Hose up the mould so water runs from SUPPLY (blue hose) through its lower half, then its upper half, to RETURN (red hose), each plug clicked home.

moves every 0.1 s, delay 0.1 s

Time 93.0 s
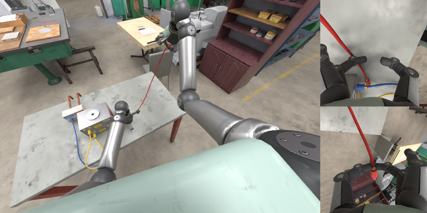C555 R511582418486583554434452557003t500488628i523578645m500509630r477589640e530595323 L443687338500600500546500411029t500524629i523398629m500478631r477398630e441632248

R530504493500504500500e506506498
R536505492500504500500
R541507491500505500500
R541507493500505500500
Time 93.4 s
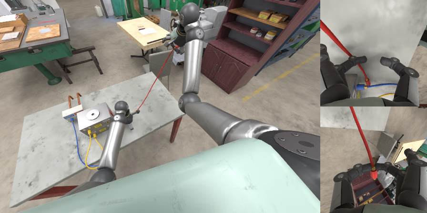C555 R525585415489583554437452561003t500488628i523578645m500509630r477589640e533599320 L443687338500600500546500411029t500524629i523398629m500478631r477398630e441632247

R541508496500505500500
R540509499500505500500
R538509503500505499500
R535510506500504499500
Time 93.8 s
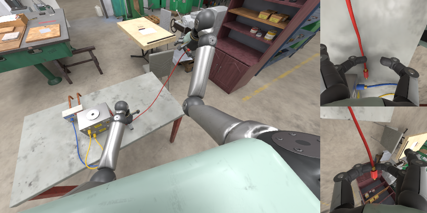C555 R541588414492583555441452565003t500488628i523578645m500509630r477589640e538602320 L443687338500600500546500411029t500524629i523398629m500478631r477398630e441632248

R534510508500504500500
R532510508500504500500
R527512507500503500500
R520515504500503500500
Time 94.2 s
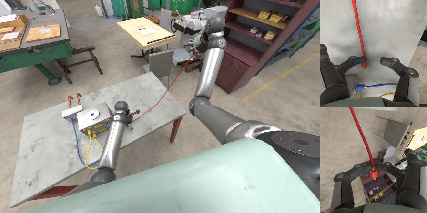C555 R556593418496583555445452569003t500488628i523578645m500509630r477589640e545603320 L442687338500600500546500411029t500524629i523398629m500478631r477398630e440632248

R508515500
R497513496
R495507496
R497502497
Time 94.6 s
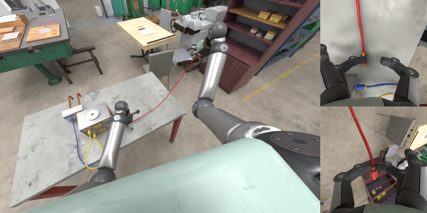C555 R561600419497583555447452570003t500488628i523578645m500509630r477589640e549606318 L442687338500600500546500411029t500524629i523398629m500478631r477398630e440632247

hold
hold
hold
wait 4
R498498498
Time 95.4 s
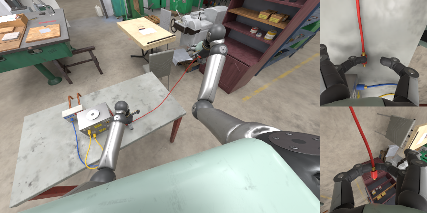C555 R561601419498583555447452570003t500488628i523578645m500509630r477589640e549607318 L442687338500600500546500411029t500524629i523398629m500478631r477398630e440632248

hold
hold
hold
L494499502501499498500
L488499506502498497500
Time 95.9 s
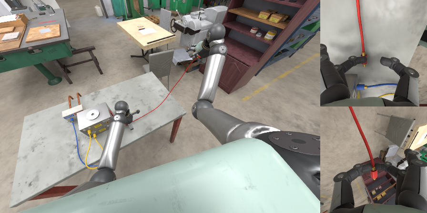C555 R560601419498583555447452570003t500488628i523578645m500509630r477589640e549607318 L442687338500600500546500411029t500524629i523398629m500478631r477398630e440632248

L485500508502498496500
R499498499 L485501508502498496500
L489506505502498497500
L493510503
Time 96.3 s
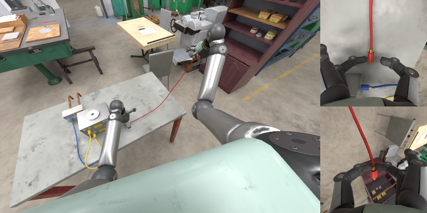C555 R560601419498583555447452570003t500488628i523578645m500509630r477589640e549606318 L436688342506600503549500413029t500524629i523398629m500478631r477398630e442631250

L497514500501499500500
L498515500
L499512499
L499506499
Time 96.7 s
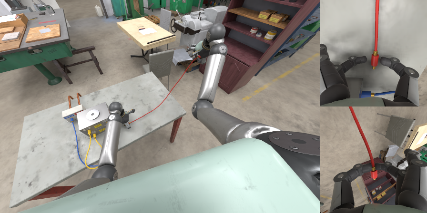C555 R561601419498583555447452570003t500488628i523578645m500509630r477589640e549606318 L435694343507600504550500413029t500524629i523398629m500478631r477398630e442631251

hold
L500502498
Lt500499500m500501500
Lt500496500m500505500
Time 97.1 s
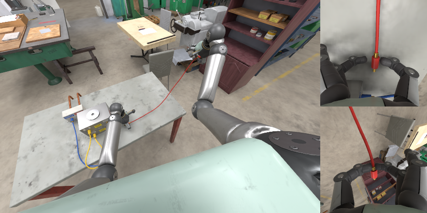C555 R560601419498583555447452570003t500488628i523578645m500509630r477589640e549606318 L435695343506600504550501413028t500523628i523398629m500478630r477398630e442631251

hold
hold
L499501498t500497501m500504501
Lm500504501
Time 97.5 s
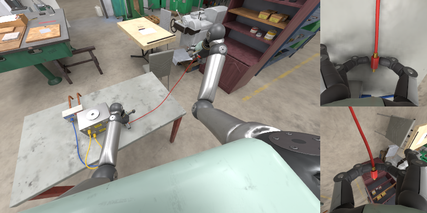C555 R560601419498583555447452570003t500488628i523578645m500509630r477589640e549606318 L435695343506600504550500413020t500520628i523398629m500483630r477398629e442631251

Lt500498501m500504501
Lt500497500m500505500
Lt500496500m500505500
Lt500498499i500500501m500505498
Lt500492495i500504503m500514491r500503502
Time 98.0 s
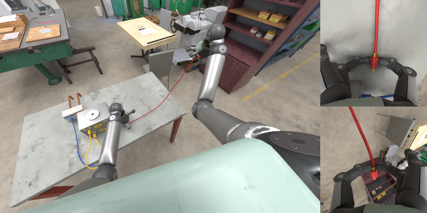C555 R560601419498583555447452570003t500488628i523578645m500509630r477589640e549606318 L435695343506600504550500413014t500518628i523398629m500487630r477398629e442631251

Lt500486491i500506505m500523483r500506505
Lt500484490i500508507m500525481r500506505
Lt500483491i500506505m500525482r500506505
L500500497i500506504m500525483r500506505
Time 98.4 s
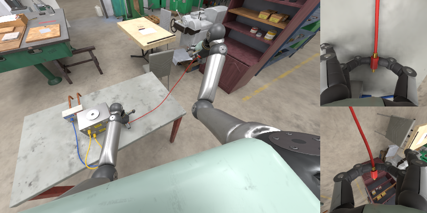C555 R560601419498583555447452570003t500488628i523578645m500509630r477589640e549606318 L435695343506600505550501413010t500517627i523404635m500489629r477400631e442631251

L500496497499500499500i500506504r500506505
L500492497i500506504r500506505
L500486498i500507504m500526482r500506505
L500480499i500507504m500526481r500507505
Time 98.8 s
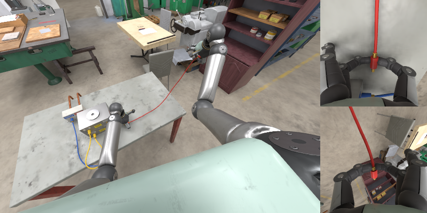C555 R561601419498583555447452570003t500488628i523578645m500509630r477589640e549606318 L435694343507600504550501413010t500516627i523409638m500488629r477404635e442631250

L499480499
L499485498i500506503
L499491499i500506503
hold
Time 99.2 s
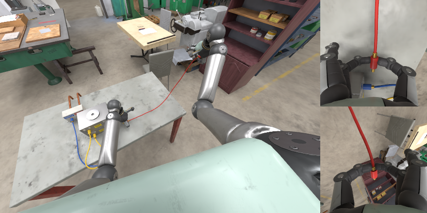C555 R561601419498583555447452570003t500488628i523578645m500509630r477589640e549606318 L435686343507600504550500413010t500516627i523416642m500488629r477413641e442631250

L500499499i500504502
hold
R499499497 L500498499
R497502492500498499500 L499493499
R493507487501496499500 L499487498500501500500
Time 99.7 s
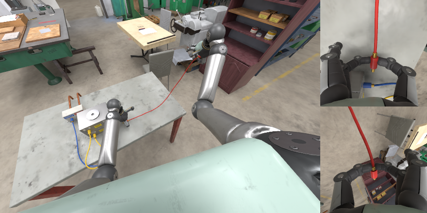C555 R560601419498583555447452570003t500488628i523578645m500509630r477589640e549607318 L435686343507600504550500413010t500516627i523421645m500488629r477414642e442631251

R487513479502494499500 L499481496501502500500
R482519471503493498500 L498476493502503501500
R477524465504492497500 L496472486503506503500
R474527462506491496500 L495471479504508505500
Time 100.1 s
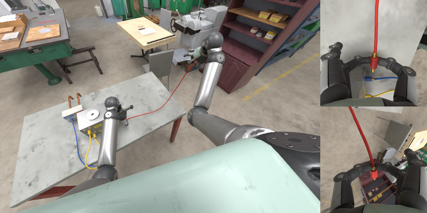C555 R554608409494581558439451563003t500488628i523578645m500509630r477589640e540617305 L435676341506600506546503411010t500516627i523421645m500488629r477414642e442632247

R473528462507490495500 L494472476505509506500
R471529462508489494500 L493472475506510507500
R471528462508489493500 L493472474506511508500
R473526463508490493500 L493474474505511508500
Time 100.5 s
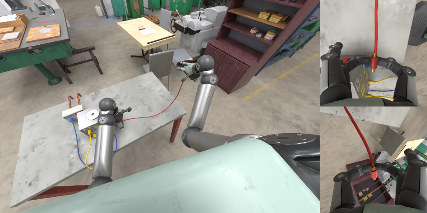C555 R544620395492576564428451549003t500488628i523578645m500509630r477589640e537627289 L432666333499599513535513407010t500516627i523421645m500488629r477414642e439635239

R474525464507490492500t500517488m500473478 L494477474505510507500
R474523467506491493500 L496479476504509506500e498503479
R475522470504492494500m500473479 L497482478503508506500e499502483
R476521472503492494500e584484495 L497484481502507505500e498501485
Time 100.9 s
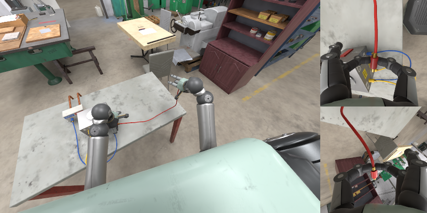C555 R532630381491570571417456533003t500488628i523578645m500509630r477589640e560636269 L430655323491597522518523404010t500516627i523421645m500488629r477414642e437637229

R477518475502493495500e574475510 L497486483502506504500
R479516478501494495500e559470523 L497488485501505503500
R484512482501496496500e540473525 L498491488500505502500
R490508488500497497500e520483516 L498494493500504501500
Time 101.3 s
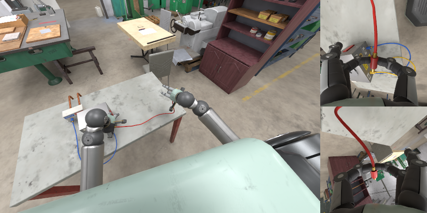C555 R521638370490568573410462522003t500488628i523578645m500509630r477589640e594625273 L428649315487596526507527404010t500516627i523421645m500488629r477414642e435637222

R494504493500498498500e506494507 L499497496
R497501496500499499500e500500501
Re498502498
hold
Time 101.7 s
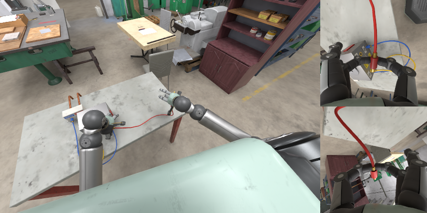C555 R519641367490568573408465520003t500488628i523578645m500509630r477589640e600619278 L428647314487596526503527404010t500516627i523421645m500488629r477414642e436637221

hold
B502502502
B508510508
B517522517
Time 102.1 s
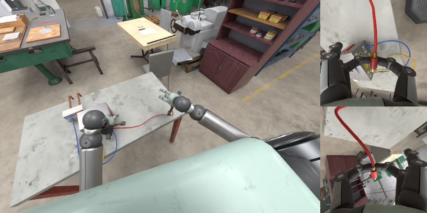C555 R519641367490568572408465520003t500488628i523578645m500509630r477589640e599620278 L428647314487596526503527404010t500516627i523421645m500488629r477414642e436637221

B526533526
B532541533
B534544535
B535545536
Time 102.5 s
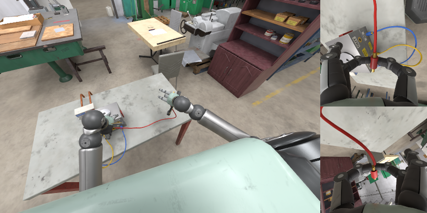C555 R518641367490568572408465520003t500488628i523578645m500509630r477589640e595619281 L427648314487596526504527404010t500516627i523421645m500488629r477414642e433637221

B532541533
B526534528
B518524520
B510512511
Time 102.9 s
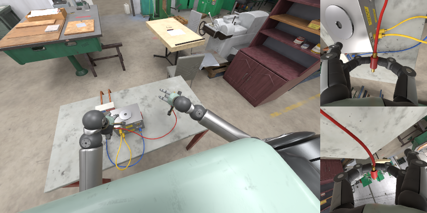C555 R520641366490568572408466520003t500488628i523578645m500509630r477589640e602619277 L429648313487596526504527404010t500516627i523421645m500488629r477414642e438637219

hold
hold
hold
hold
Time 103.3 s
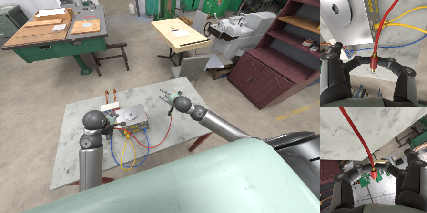C555 R519641366490568572408465520003t500488628i523578645m500509630r477589640e600619277 L428647313487596527503527404010t500516627i523421645m500488629r477414642e436637220

L496501501500500500500
hold
L499499498
R502499498
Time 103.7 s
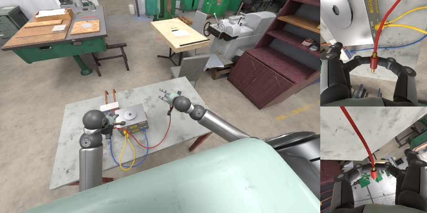C555 R519641367490568572408465520003t500488628i523578645m500509630r477589640e600620278 L428648314487596526503527404010t500516627i523421645m500488629r477414642e436637221

hold
hold
R499499499
hold
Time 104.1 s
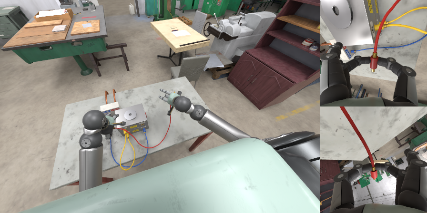C555 R519641367490568572408465520003t500488628i523578645m500509630r477589640e599620278 L428647314486595526503527404010t500516627i523421645m500488629r477414642e436637221

R497499497499499500500 L498495500500501500500
R496499495498498500500 L498487500500502499500
R493500488497496499500 L494485505500506499500
R490501481495495498500 L487489513500510499500
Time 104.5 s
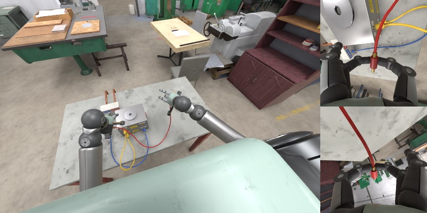C555 R518641365488570571408466518003t500488628i523578645m500509630r477589640e593625271 L427644314488596527501527404010t500516627i523421645m500488629r477414642e439637224

R486503475494494498500 L480499523499513498500
R481505470493493497500 L475509532498515497500
R479506467493491496500 L474514537498516497500
R480508465493491496500 L476514538498517498500
